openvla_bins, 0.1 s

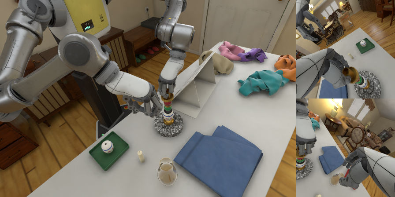R -14 36 462, 13 70 70, 96 8 -26, 39, tips 14 23 134, 25 78 136, 7 78 136, -11 44 71. L 86 -32 669, 13 69 71, 55 -65 53, 22, tips 16 -32 133, 26 -71 135, 7 -70 134, -11 -43 69. Camera 1492, -12 -70 -70

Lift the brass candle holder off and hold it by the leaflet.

128 128 128 128 128 128 95 128 128 128 128 128 128 128 128 128 128 128 128 128 128 128 125 104 105 18 128 128 128 128 129 127 128 129 127 128 128 127
